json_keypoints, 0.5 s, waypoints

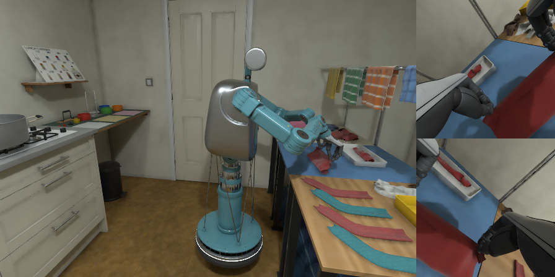R 553 -99 866, 0 0 -100, 100 -5 0, 0, tips 14 39 126, 20 51 126, 5 49 126. L 549 92 865, 0 0 -100, -100 -4 0, 0, tips 12 -40 125, 19 -47 124, 4 -49 125. Base. Camera 102 -1347 1322, -18 94 -29, 98 18 0
{"right": {"points": [552.8, -99.8, 986.2, 542.9, -98.7, 866.2, 562.8, -99.8, 866.2], "thumb": [14.5, 38.9, 125.5], "index": [20.4, 51.3, 125.9], "middle": [4.5, 48.6, 126.0]}, "left": {"points": [549.2, 91.5, 984.9, 538.7, 91.3, 865.0, 558.7, 92.1, 864.9], "thumb": [12.2, -40.4, 124.7], "index": [19.3, -47.1, 124.4], "middle": [4.1, -49.3, 125.1]}, "base": [0.0, 0.0, 0.000]}

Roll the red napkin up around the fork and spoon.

{"right": {"points": [571.7, -100.4, 955.0, 561.8, -99.6, 835.0, 582.4, -100.7, 835.1], "thumb": [16.7, 62.8, 116.0], "index": [19.5, 37.3, 119.9], "middle": [4.8, 40.0, 121.2]}, "left": {"points": [568.0, 92.6, 953.4, 557.8, 92.5, 833.4, 577.8, 93.3, 833.4], "thumb": [17.0, -60.8, 117.0], "index": [19.4, -35.9, 119.9], "middle": [4.8, -43.6, 121.9]}, "base": [-0.1, 0.0, 0.000]}
